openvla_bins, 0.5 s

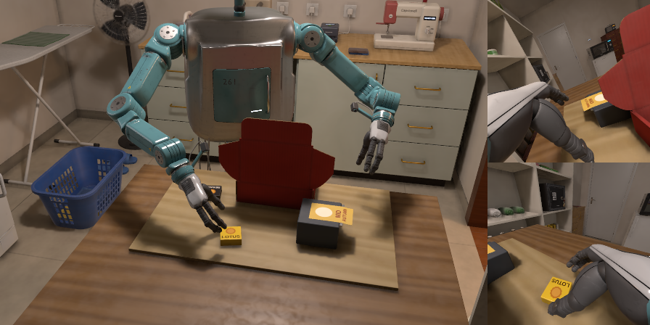R -62 144 1276, 64 66 40, 4 49 -87, 76, tips 15 1 125, 21 92 126, 4 92 126. L 345 7 1360, -37 92 16, 1 -17 99, 96, tips 15 12 123, 21 -105 124, 4 -106 125. Base. Camera 834, 0 -87 -49

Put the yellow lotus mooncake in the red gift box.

130 132 126 128 128 128 203 128 128 128 128 128 128 128 128 128 128 128 128 128 128 128 255 128 128 128 128 128 128 128 128 128 128 128 128
